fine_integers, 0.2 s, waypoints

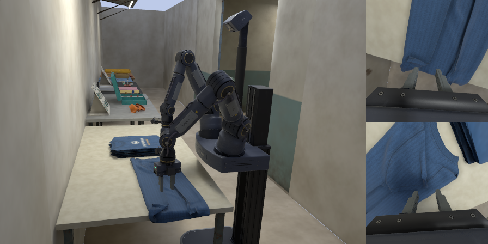R 344 -128 124, 0 0 -100, -43 -90 0, 40. L 426 339 100, 0 0 -100, -97 -23 0, 40. Base. Camera 650 1474 706, -24 -94 -26, -97 23 4
34405,-12834,12372,-30591,6977,1,3999,42641,33856,10019,24596,-19467,-13,4018,0,0,0

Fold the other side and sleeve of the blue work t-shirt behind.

34398,-12842,12373,-30591,6976,5,3999,43247,33963,9517,26031,-17631,33,4018,6,8,-2
